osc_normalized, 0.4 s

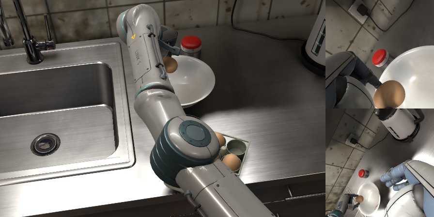R 460 47 409, 48 84 -23, 58 -51 -64, 93, tips 15 -10 122, 21 103 119, 4 105 123, -13 105 119, -28 101 98. L 748 318 118, 10 2 -99, -81 58 -7, 13, tips 15 -23 122, 15 -68 123, 7 -33 70, -8 -28 64, -17 -31 56. Camera -69 433 802, 68 -9 -72, -15 -99 -3

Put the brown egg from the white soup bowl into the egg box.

[0.000, 0.000, 0.000, 0.000, 0.000, 0.000, -1.00, 0.000, 0.000, 0.000, 0.000, 0.000, 0.000, 0.000, 0.000, 0.000, 0.000, 0.000, 0.000, 0.000, 0.000, 0.000, -0.103, -0.055, 0.031, 0.135, -0.026, 0.064, 0.99, 0.000, 0.000, 0.000, 0.000, 0.000, 0.000, 0.000, 0.000, 0.000, 0.000, 0.000, 0.000, 0.000, 0.000, 0.000]
